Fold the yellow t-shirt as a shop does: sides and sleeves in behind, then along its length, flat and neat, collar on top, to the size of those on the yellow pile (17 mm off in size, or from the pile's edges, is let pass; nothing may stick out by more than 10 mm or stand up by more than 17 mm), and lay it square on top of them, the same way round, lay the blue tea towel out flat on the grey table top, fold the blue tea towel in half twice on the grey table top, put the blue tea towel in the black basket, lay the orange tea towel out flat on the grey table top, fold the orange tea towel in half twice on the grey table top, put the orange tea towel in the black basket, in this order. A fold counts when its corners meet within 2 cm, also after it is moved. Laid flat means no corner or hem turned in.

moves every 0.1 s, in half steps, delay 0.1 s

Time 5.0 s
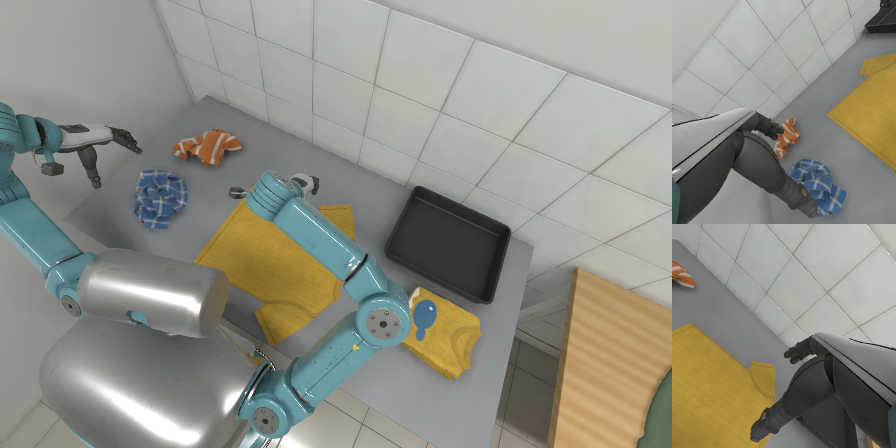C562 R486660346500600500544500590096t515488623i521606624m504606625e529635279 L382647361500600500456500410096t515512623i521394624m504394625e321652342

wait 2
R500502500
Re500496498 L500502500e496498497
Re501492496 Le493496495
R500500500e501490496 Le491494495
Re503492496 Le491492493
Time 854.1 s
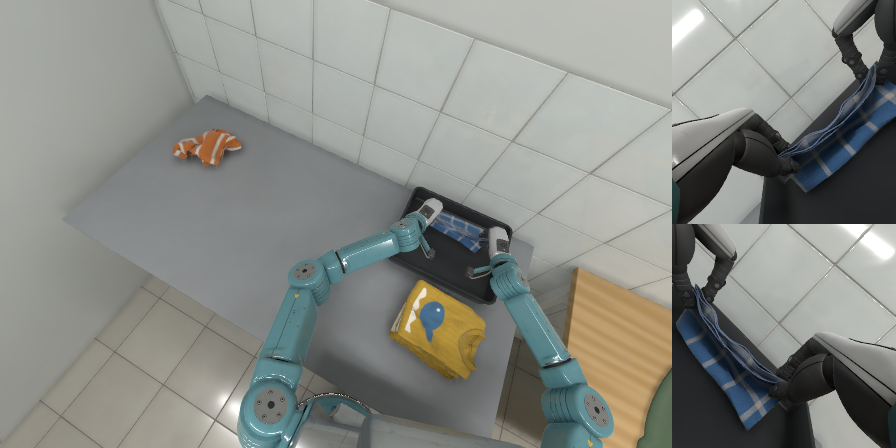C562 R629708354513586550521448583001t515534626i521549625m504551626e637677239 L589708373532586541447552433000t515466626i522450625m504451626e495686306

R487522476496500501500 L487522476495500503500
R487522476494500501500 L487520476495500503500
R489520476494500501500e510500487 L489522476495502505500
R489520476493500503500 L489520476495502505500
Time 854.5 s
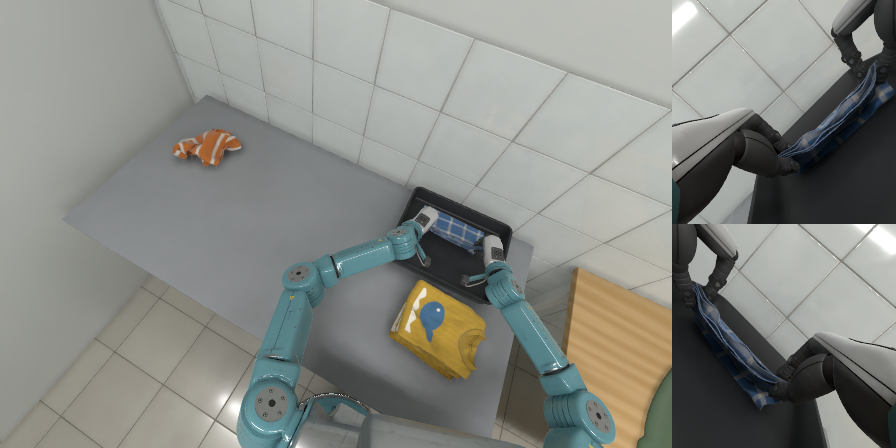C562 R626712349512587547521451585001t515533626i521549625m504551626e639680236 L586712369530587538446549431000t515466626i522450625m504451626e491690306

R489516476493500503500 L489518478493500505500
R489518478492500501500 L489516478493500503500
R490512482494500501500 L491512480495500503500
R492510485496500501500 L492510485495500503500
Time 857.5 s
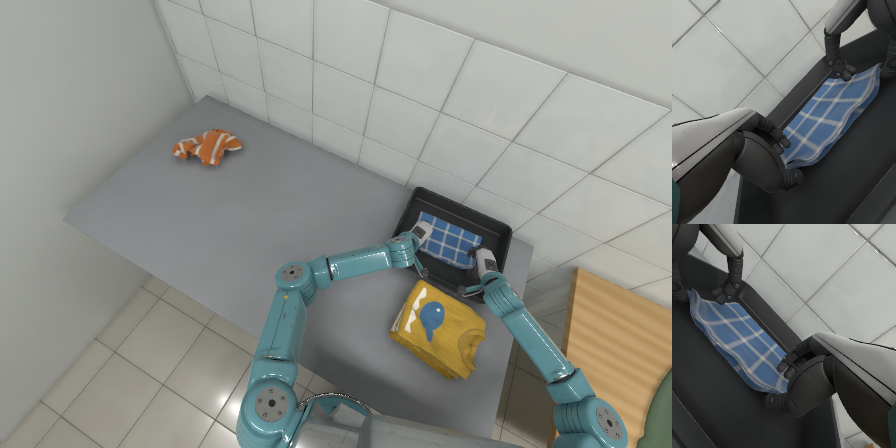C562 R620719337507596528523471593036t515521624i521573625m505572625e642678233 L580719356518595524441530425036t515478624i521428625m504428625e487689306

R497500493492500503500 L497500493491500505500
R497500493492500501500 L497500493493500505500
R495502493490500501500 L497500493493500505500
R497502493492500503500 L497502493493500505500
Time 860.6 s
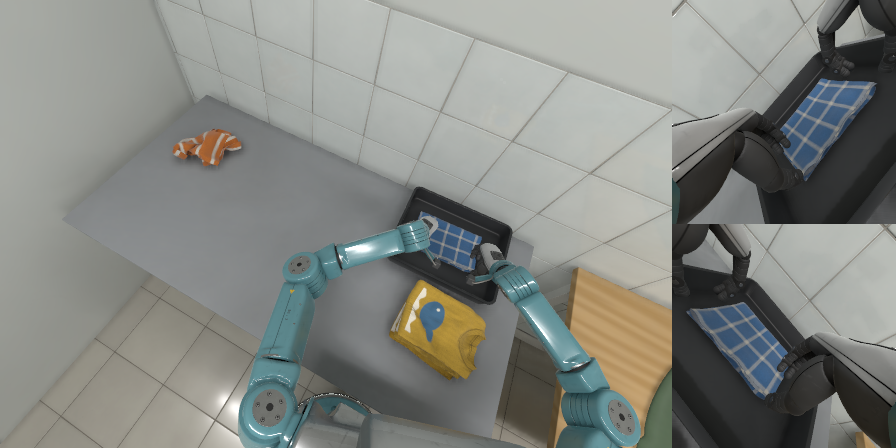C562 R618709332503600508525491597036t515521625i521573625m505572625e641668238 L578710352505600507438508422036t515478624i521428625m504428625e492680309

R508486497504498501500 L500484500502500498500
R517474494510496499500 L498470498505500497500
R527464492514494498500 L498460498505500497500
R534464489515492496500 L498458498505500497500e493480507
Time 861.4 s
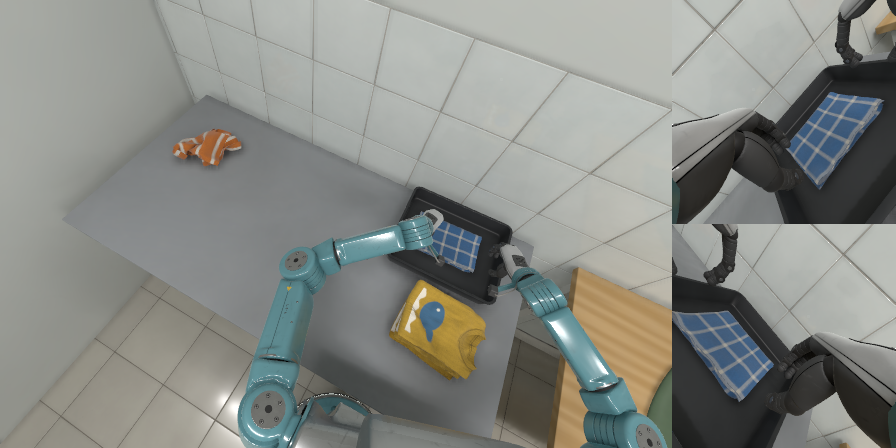C562 R628700330504597523518477596036t515521625i521573625m505572625e649667228 L578698352509599512439515422036t515478624i521428625m504428625e491675310

R555494486514492498500 L500474500500500498500
R557496482512492498500 L500478500502500498500
R559498482512492498500e523498455 L500480500
R559498482514494500500 L500484500
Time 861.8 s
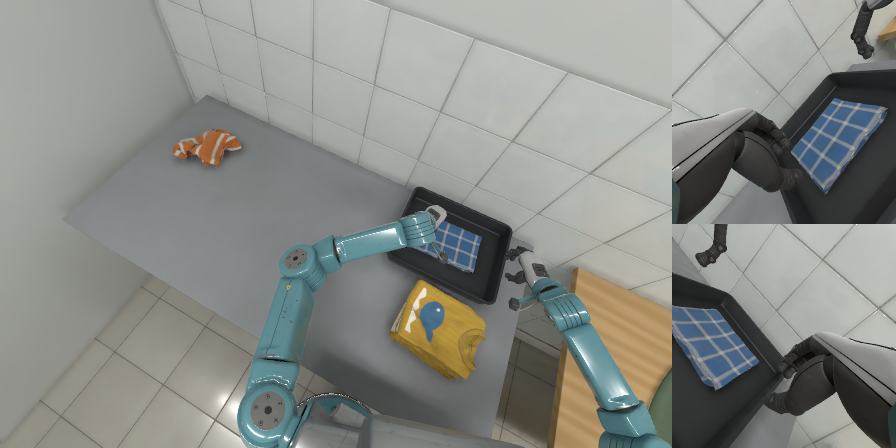C562 R639699327504594533512467594036t515521625i521573625m505572625e655669218 L578692352510599513439516423036t515478624i521428625m504428625e491673311

R557498482512494500500 L500490500500500498500
R542500486508496499500
R527500492504498499500 L500498500
R512500498502498500500
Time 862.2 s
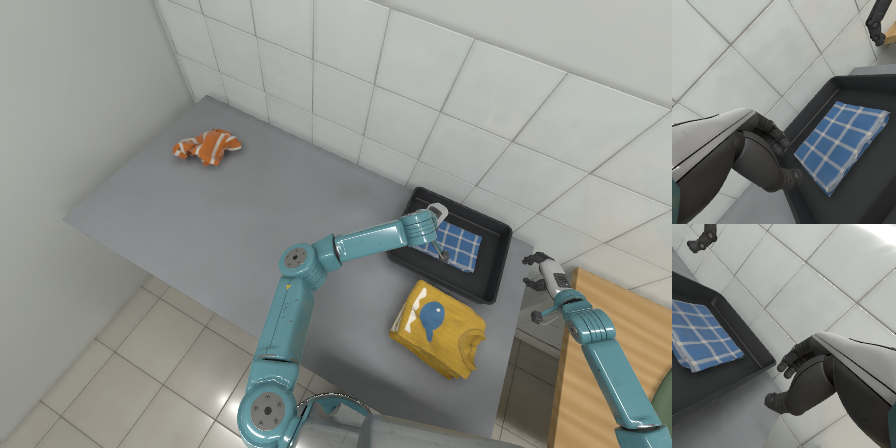C562 R650698324503591541508459591036t515521625i521573625m505572625e658669210 L578690352511599513439517423036t515478624i521428625m504428625e491672311

hold
R500500500 L500500500502500500500
hold
hold
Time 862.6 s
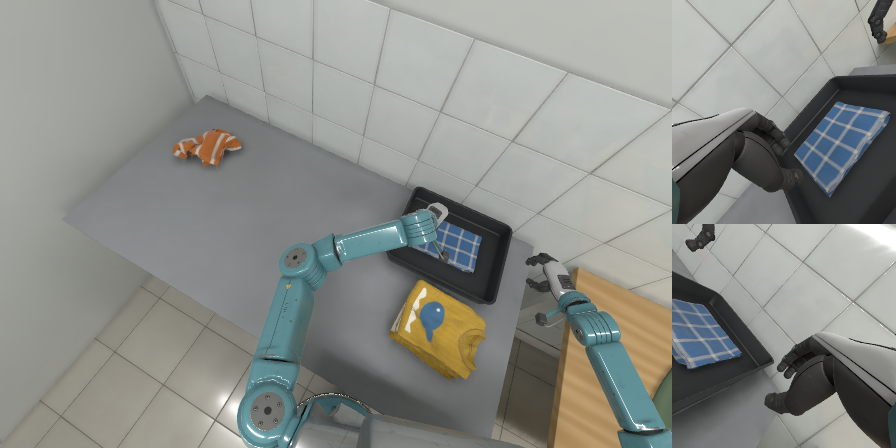C562 R653698323502591542507458590036t515521625i521573625m505572625e659669209 L578689352511598513439517423036t515478624i521428625m504428625e491672311

hold
B500504501
B501510503
B502517505
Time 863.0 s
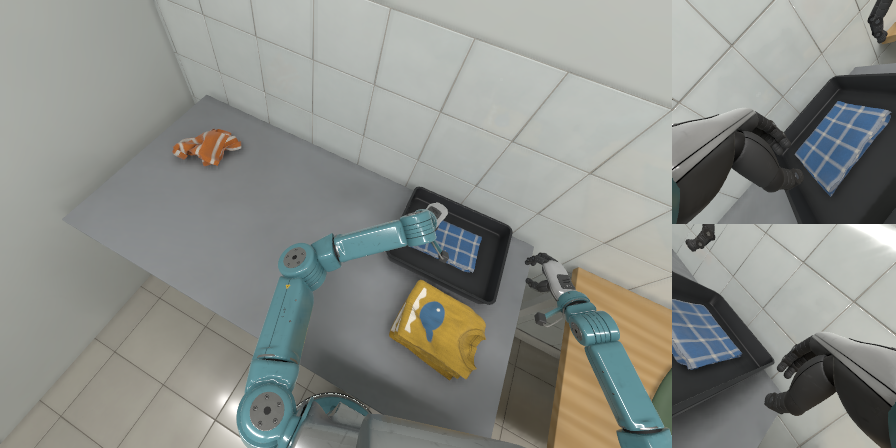C562 R652699324502591542507458590036t515521625i521573625m505572625e658669210 L578689352511598514439518423036t515478624i521428625m504428625e490672311

B503523507
B504530509
B505536511
B506542513
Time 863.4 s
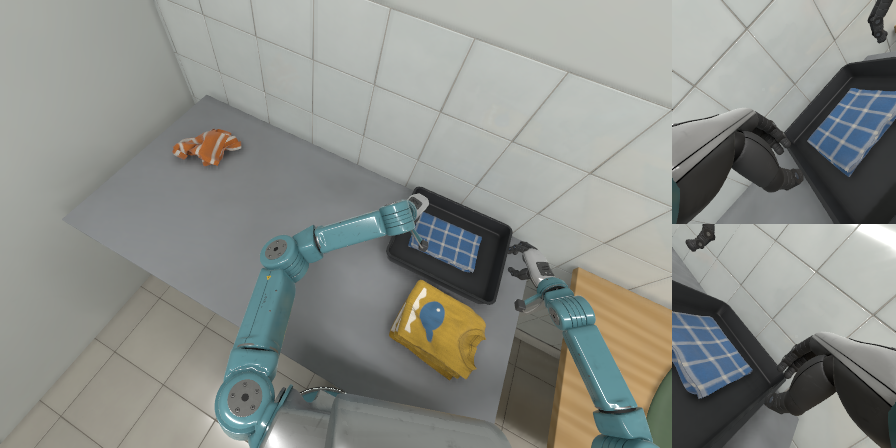C562 R641699332501591542505458591036t515521625i521573625m505572625e649669218 L566689359510598514441518421036t515478624i521428625m504428625e480672316

B506547515
B506552516
L498500500 B507556517
B508560518
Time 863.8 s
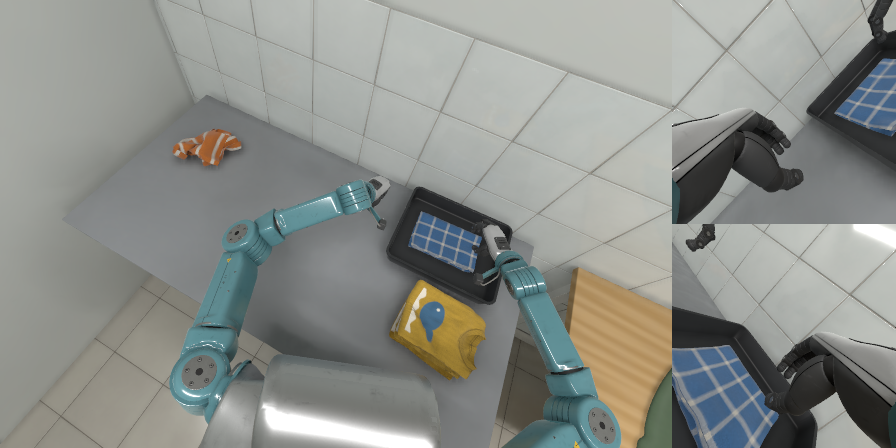C562 R613699351499591542500458591036t515521625i521573625m505572625e630669235 L537689374510598515445518418036t515478624i521428625m504428625e456672325

B508563520
B508566521
B508568521
B508569521
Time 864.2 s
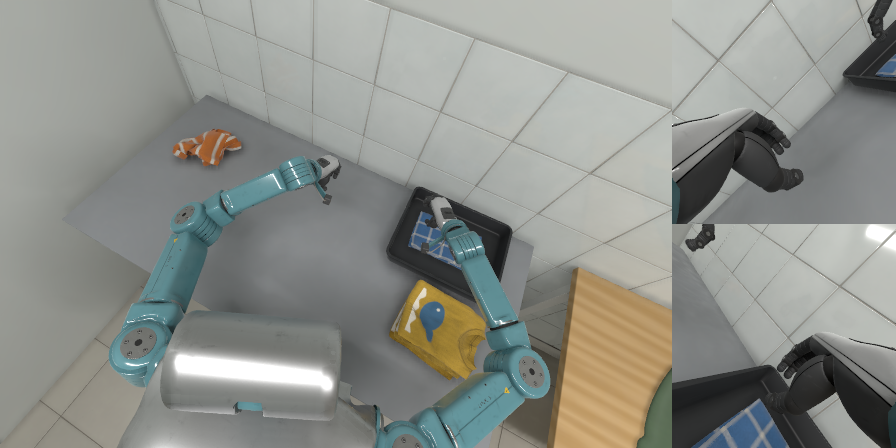C562 R578699372497591542495458591036t515521625i521573625m505572625e603669257 L501689390509598515450518415036t515478624i521428625m504428625e424672337

B508570521
B509570521
B509570522
B508569522
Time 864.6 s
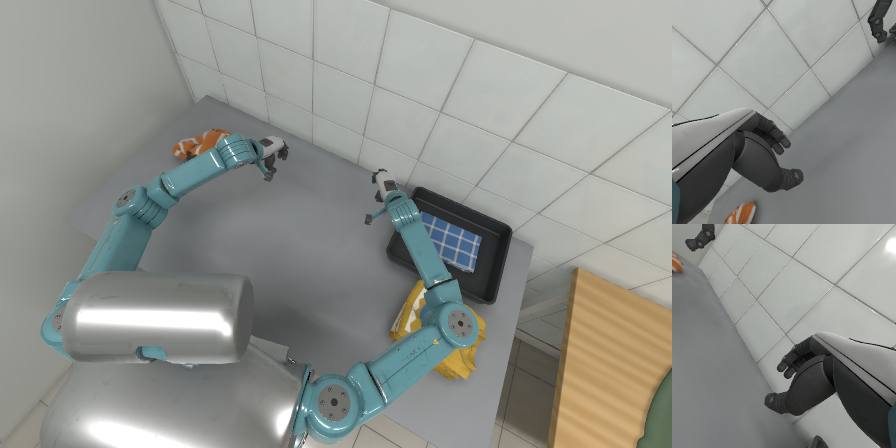C562 R539698392494591542489458590036t515521625i521573625m505572625e572669279 L461689405508598516456518412036t515478624i521428625m504428625e388672347

B508566520
B508563519
B507560519
B507557518
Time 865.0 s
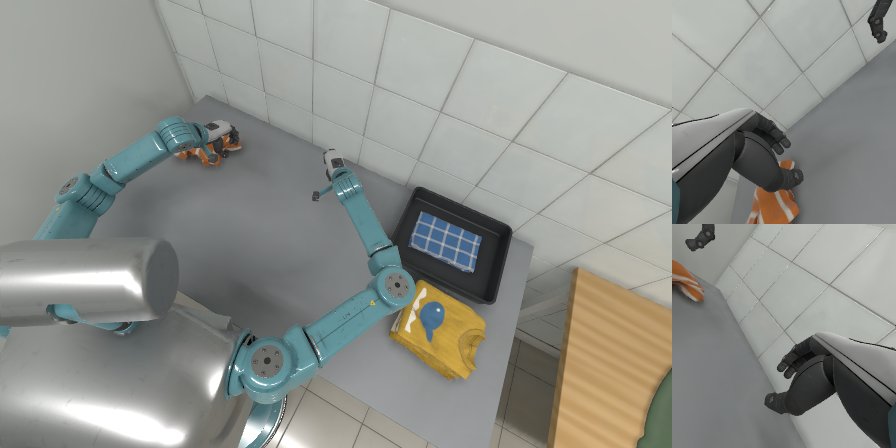C562 R502699408492591541483458589036t515521625i521573625m505572625e541669298 L422690417507598516461518409036t515478624i521428625m504428625e353672354

B507553516
B506547514
B505542513
B505536511
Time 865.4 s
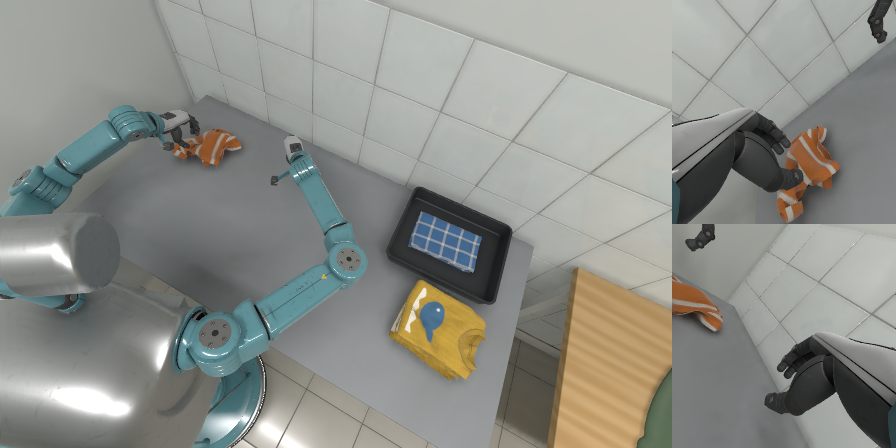C562 R471699420490591541479458588036t515521625i521573625m505572625e515669312 L392690424506598517466518408036t515478624i521428625m504428625e324672358

B504530509
B503524508
B502518506
B502511503
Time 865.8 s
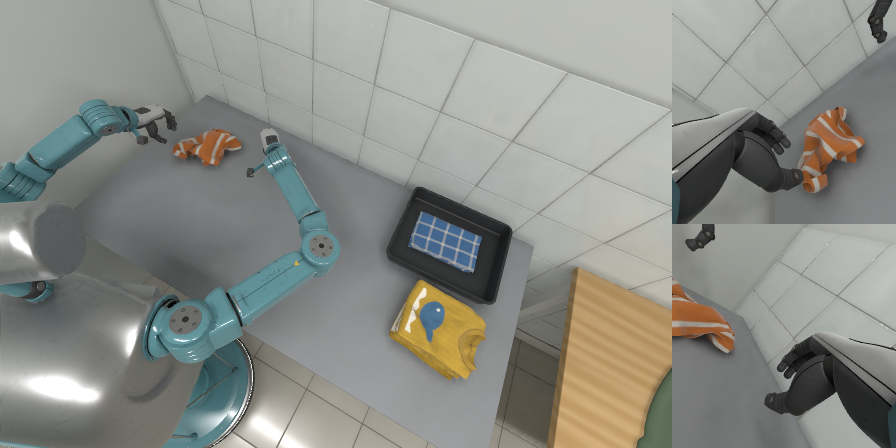C562 R454699425488591540476458588036t515521625i521573625m505572625e499669319 L375690427506598517468518407036t515478624i521428625m504428625e307672360

hold
hold
hold
hold
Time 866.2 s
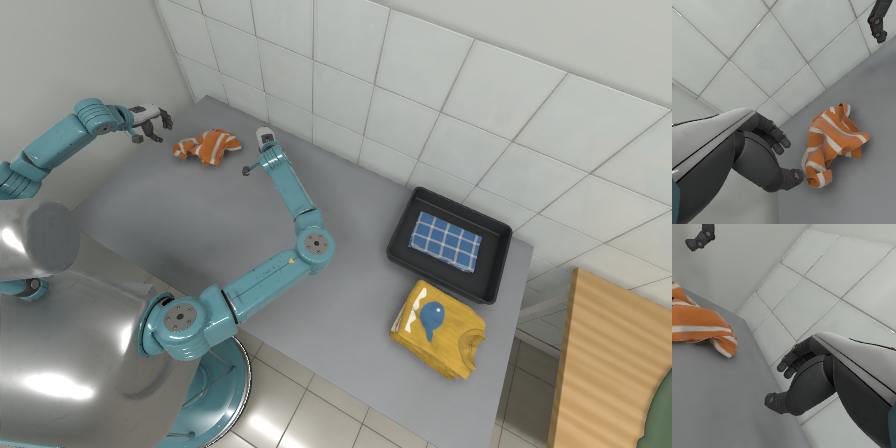C562 R452699426488591540476458588036t515521625i521573625m505572625e496669321 L373690428506598517469518407036t515478624i521428625m504428625e304672360

hold
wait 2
L500500500500498500500t500506500i500494500m500494500
L500502502500496500500t500512500i500489500m500488500
L497504504498492500500i500489500
